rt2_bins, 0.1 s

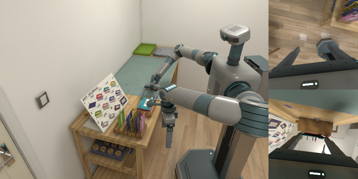R 520 -305 73, 33 91 -23, -94 34 -2, 107. L 473 310 289, 0 0 -100, 0 -100 0, 128. Base. Camera 612 986 1013, 1 -84 -55, -100 1 -4

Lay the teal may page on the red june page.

0 128 128 128 126 129 128 0 128 128 128 128 128 128 0 128 128 128
